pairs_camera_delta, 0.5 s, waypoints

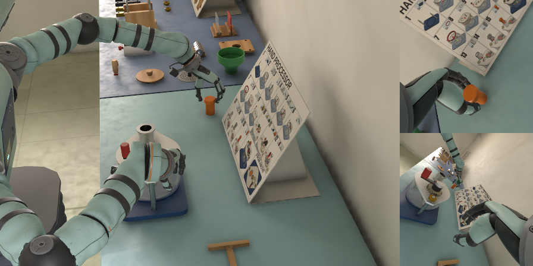R -60 103 1448, 14 67 73, 36 -72 60, 36, tips 12 15 105, 20 63 105, 5 64 106. L 29 -110 2046, 4 84 55, -99 -4 13, 41, tips 13 -12 105, 20 -66 105, 5 -65 105. Base. Camera 1082, -4 -84 -55

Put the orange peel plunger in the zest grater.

R: position x=+0 y=+0 z=+0 rotation rx=+0.1 ry=+0.0 rz=+0.0 grip=+1 thumb thumb_x=+0 thumb_y=+0 thumb_z=+0 index index_x=+0 index_y=-1 index_z=+0 middle middle_x=+0 middle_y=+0 middle_z=+0 | L: position x=+0 y=+0 z=+0 grip=-21 thumb thumb_x=+0 thumb_y=-3 thumb_z=+0 index index_x=+0 index_y=+6 index_z=+0 middle middle_x=+1 middle_y=+6 middle_z=+0 | base forward=+0 left=+0 turn_left=+0.0
